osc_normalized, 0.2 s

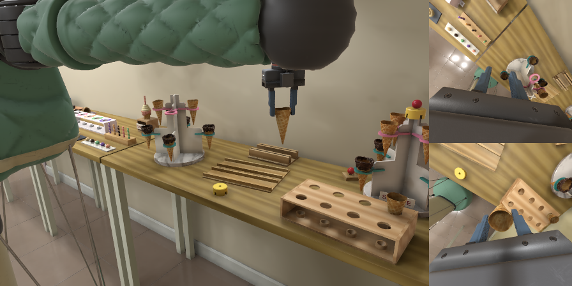R 629 -446 315, 0 0 -100, 80 -60 0, 48. L 672 411 424, -1 0 -100, 64 -77 -1, 39. Base. Camera -132 -1004 555, 62 71 -33, 74 -67 -4

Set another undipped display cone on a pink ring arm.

[-0.007, 0.329, 0.090, -0.001, -0.006, 0.013, 0.18, -0.001, 0.002, 0.000, 0.000, 0.000, 0.000, 0.30, 0.000, 0.000, 0.000]
